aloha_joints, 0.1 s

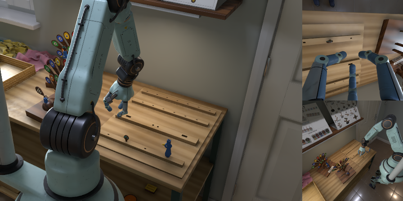R joints -9 26 123 36 27 -82, 401 138 149, 2 28 -96, 51 82 25, 36, tips 0 -26 146, 23 13 147, -23 13 146. Torso joints 314. Base. Camera -489 -472 919, 74 38 -56, 47 -88 3
[-0.164, 0.459, 2.147, 0.629, 0.463, -1.435, 0.25, 0.000, -0.026, 0.146, 0.023, 0.013, 0.147, -0.023, 0.013, 0.146, 0.314, 0.000, 0.000, 0.000]

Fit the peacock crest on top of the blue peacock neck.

[-0.192, 0.471, 2.184, 0.256, 0.382, -1.084, 0.25, 0.000, -0.025, 0.147, 0.023, 0.013, 0.147, -0.022, 0.013, 0.146, 0.314, 0.000, 0.000, 0.000]
